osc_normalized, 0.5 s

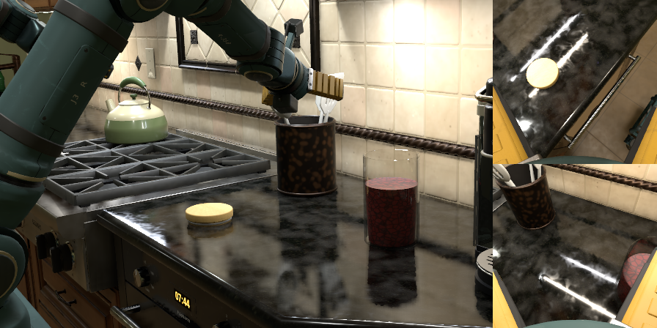R 683 13 280, 76 48 -44, 56 -82 8, 87. L 410 329 306, 54 -54 -64, -81 -54 -23, 87. Camera -63 -1004 439, 51 83 -22, 85 -53 -5

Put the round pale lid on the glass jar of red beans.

[-0.055, 0.600, -0.344, -0.044, 0.188, -0.074, -0.31, 0.000, 0.000, 0.000, 0.000, 0.000, 0.000, -1.00]
